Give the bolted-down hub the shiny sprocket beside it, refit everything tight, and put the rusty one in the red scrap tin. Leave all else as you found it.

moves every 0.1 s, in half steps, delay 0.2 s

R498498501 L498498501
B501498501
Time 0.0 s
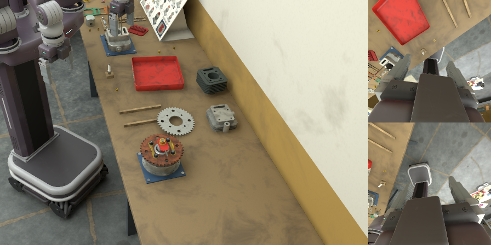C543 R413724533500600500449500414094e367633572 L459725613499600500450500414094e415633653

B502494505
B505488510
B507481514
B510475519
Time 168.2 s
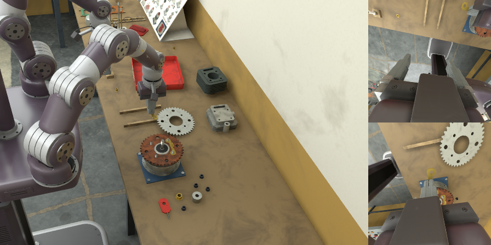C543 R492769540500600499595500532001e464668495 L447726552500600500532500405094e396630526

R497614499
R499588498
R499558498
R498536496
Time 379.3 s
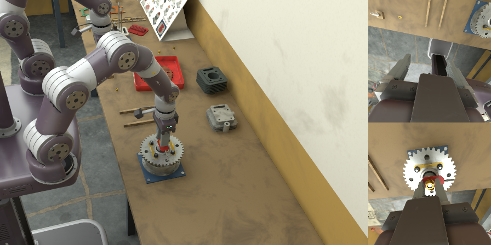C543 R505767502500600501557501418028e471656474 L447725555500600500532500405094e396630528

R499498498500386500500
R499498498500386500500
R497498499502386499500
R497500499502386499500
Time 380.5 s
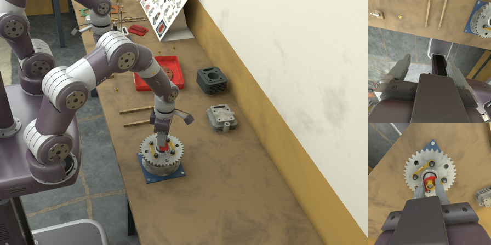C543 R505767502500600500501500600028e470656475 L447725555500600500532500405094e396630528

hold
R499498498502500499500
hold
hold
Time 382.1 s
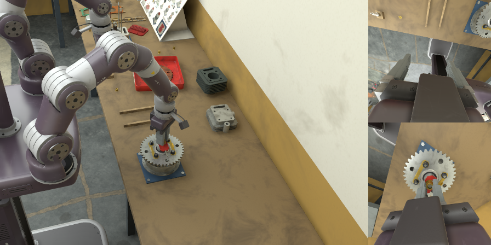C543 R505767503500600501567499574018e470656474 L447725555500600500532500405094e396630528

R498500496500610500500
R496500497500610500500
R496500497500610500500
R495500496500610500500
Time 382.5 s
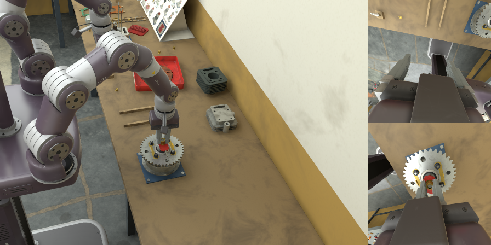C543 R505767503500600500599500489018e470656475 L447725555500600500532500405094e396630528

R495500496500610500500
R495500496498610501500
R494500496499610503500
R494500496501610502500
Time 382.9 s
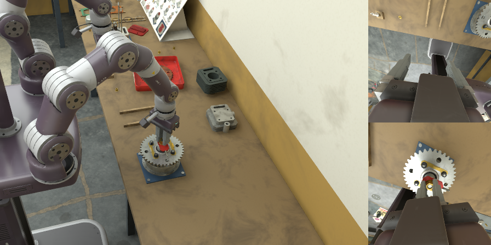C543 R505767503501600500566500425018e470656475 L447725555500600500532500405094e395630528

R495500498500608500500
R495500498501610502500
R493500499501610502500
R493500499500610500500
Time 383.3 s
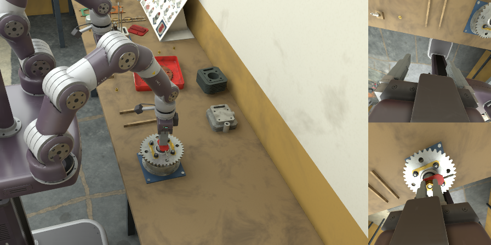C543 R506767502500600500479501402018e471657475 L447725555500600500532500405094e395630528

R493500499500596500500
R494500501501572502500
R494500501501546502510
R494498501501520502500
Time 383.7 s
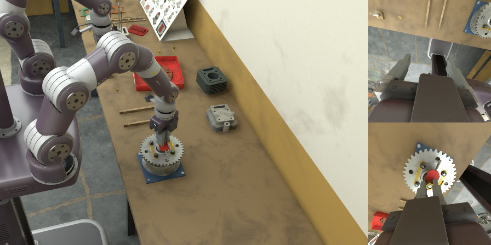C543 R505767502500600500427501431018e471656474 L447725555500600500532500405094e395630528

hold
R500498500500500500500
R501500497500484500500
R499500498500458500500
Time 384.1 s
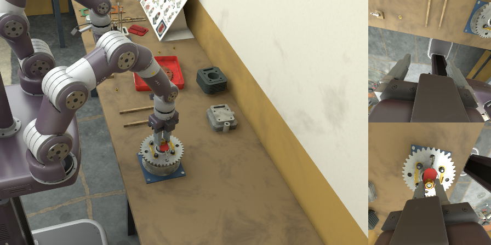C543 R505767503500600500422500437028e471657475 L447725555500600500532500405094e396630528

R497498499500428500500
R497498499500402500500
R499498498502388499500
R499498498502384499500
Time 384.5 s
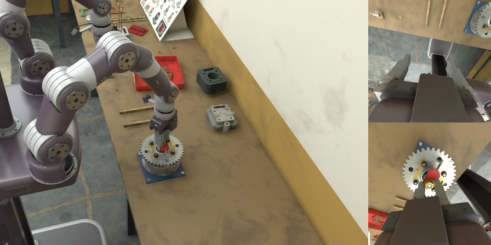C543 R505768503500600500462500408028e471657475 L447725555500600500532500405094e396630528

R499498498500384500500
R499498498500384500500
R497498499500384500500
R497498499500384500500
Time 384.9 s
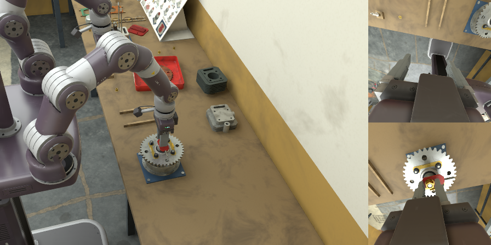C543 R505767502500600501547500412028e471657474 L447725555500600500532500405094e396630528

R499498498500384500500
R499500498500384500500
R499500498500384500500
R499498498500382500500
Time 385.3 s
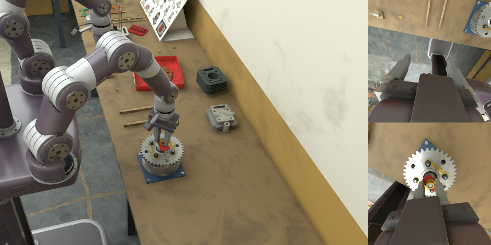C543 R505768502500600500600500492028e471657475 L447725555500600500532500405094e396630528

R499498498500396500500
R497498499502420499500
R497498499502450499500
R499498498500478500500
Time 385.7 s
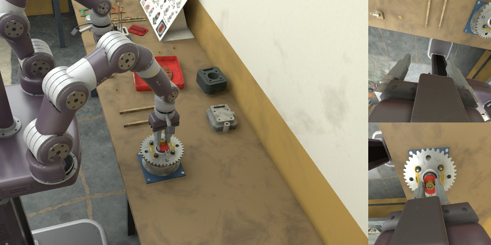C543 R505768503500600500584500554028e471657475 L447725555500600500532500405094e396630528

hold
hold
hold
R497498499500500500472
hold
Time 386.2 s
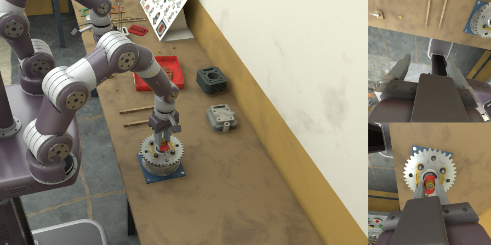C543 R505767502500600500578500562028e471657475 L447725555500600500532500405094e396630528

hold
hold
R496500497500514500500
R496500497500540500500
R496500497500566500500
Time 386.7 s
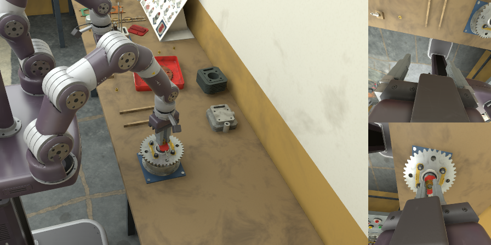C543 R505767503500600500579500561018e471657475 L447725555500600500532500405094e396630528

R496500497500590500500
R496500497498606501500
R496500497498610501500
R496498497498612501500
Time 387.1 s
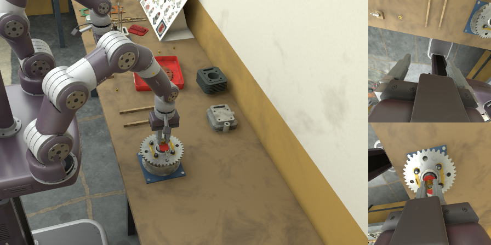C543 R505767503500600500600500499018e471657475 L447725555500600500532500405094e396630528

R495498496500612500500
R494498496500612500500
R494498496498610501500
R494498496498610501500
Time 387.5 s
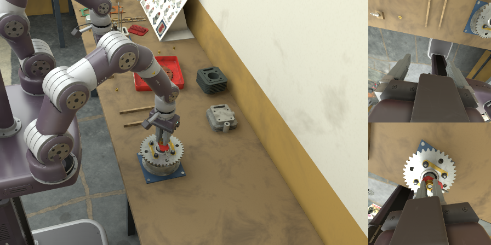C543 R505768503500600501574500432018e470656474 L447725555500600500532500405094e395630528

R495498498498612501500
R495498498499612503500
R495498498501610502500
R493498499500612500500
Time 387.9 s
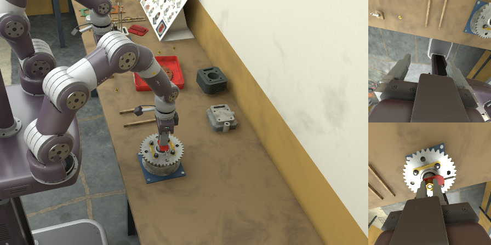C543 R505768502500600500499500400018e471657475 L447725555500600500532500405094e395630528

R493498499498612501500
R493498499501610502500
R494498501501610502500
R494498501498604501500
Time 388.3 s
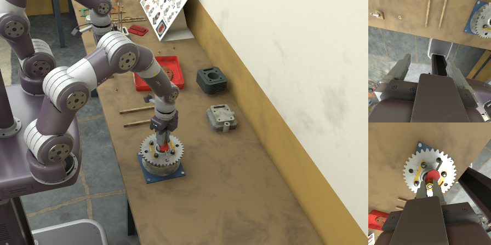C543 R505768502500600500419500442018e471657474 L447725555500600500532500405094e395630528

R496498500498592501500
R496498500501572502500
R496498500501552502500
R496498500500540500500
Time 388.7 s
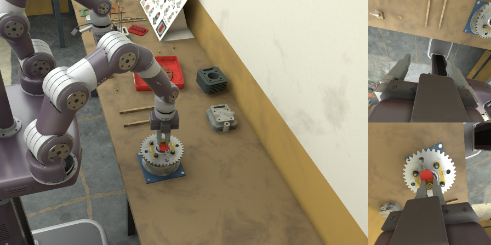C543 R505768502500600500400500500018e471657475 L447725555500600500532500405094e395630528

R496498500500536500500
R496498500500534500500
R496498500500532500500
R496498500500524500500
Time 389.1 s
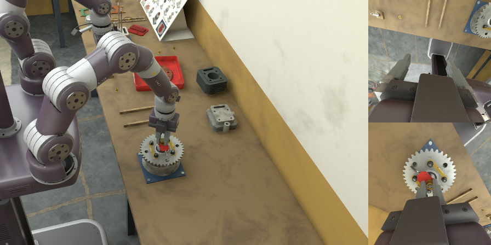C543 R505768502500600500405500530018e471657475 L447725555500600500532500405094e395630528

R496498500501514502500
hold
hold
R496498500500502500510
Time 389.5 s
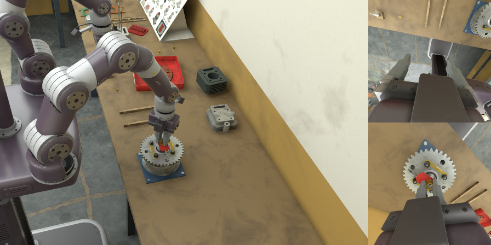C543 R505768502500600500409500542018e471657475 L447725555500600500532500405094e395630528

hold
hold
hold
R499496498
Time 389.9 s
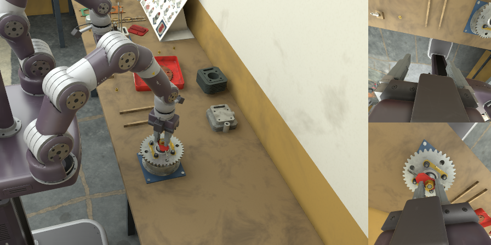C543 R505768502500600500410500543028e471657475 L447725555500600500532500405094e395630528

R499480498500494500500
R499464498500482500540
R494460496500450500540
R489464496500418500540
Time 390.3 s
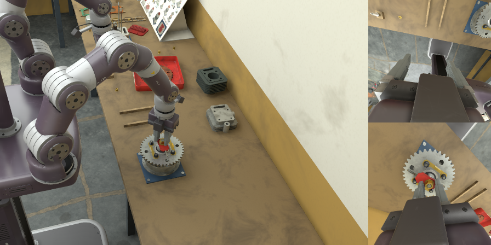C543 R505765502500600500408500540031e469654473 L447725555500600500532500405094e396630528

R489468496501400502526
R490470494501392502500
R490472494500390500500
R488472495500392500500
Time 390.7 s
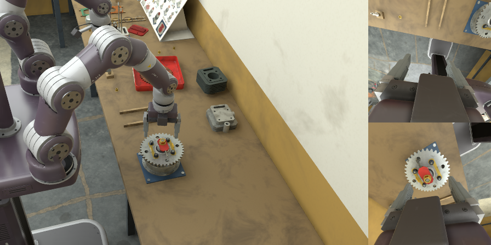C543 R503757502499600500403500478094e466650471 L447725555500600500532500405094e396630528

R487472496501392502500
R489472496501392502500
R488472495500392500500
R488472495500390500500
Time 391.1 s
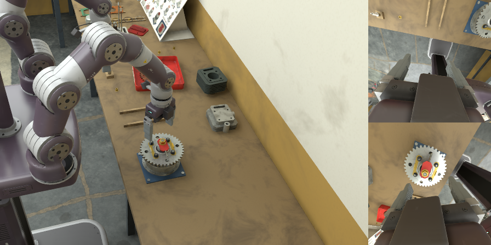C543 R501751501499600500451500413094e462646468 L447725555500600500532500405094e396630528

R489472496500392500500
R491472496500396500500
R491478496500416500500
R494484496501440502500
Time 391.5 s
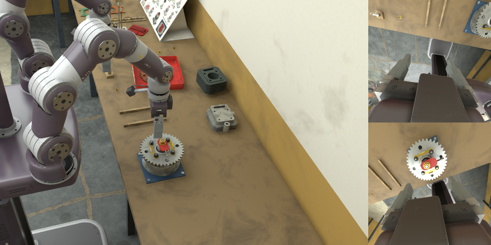C543 R499745500500600500540500408094e458643466 L447725555500600500532500405094e396630528

R496490497501468502500
hold
hold
hold
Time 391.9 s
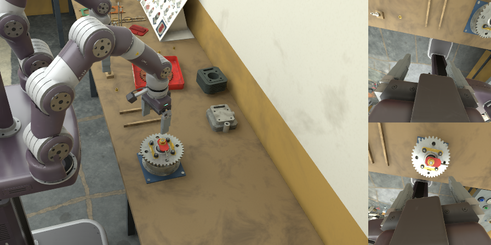C543 R498743500500600501564501423094e457641465 L447725555500600500532500405094e396630528

hold
hold
hold
hold
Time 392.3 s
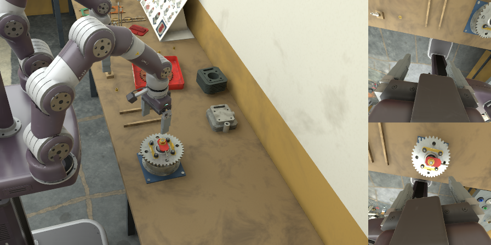C543 R498743500499600500564501423094e457642465 L447725555500600500532500405094e396630528

hold
hold
hold
hold
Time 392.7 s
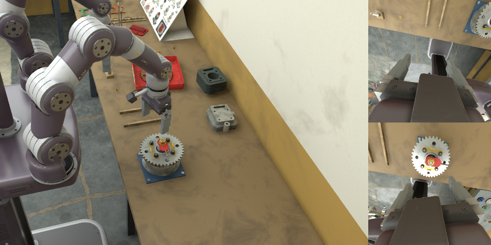C543 R498743500499600500564501423094e457642465 L447725555500600500532500405094e396630528

done
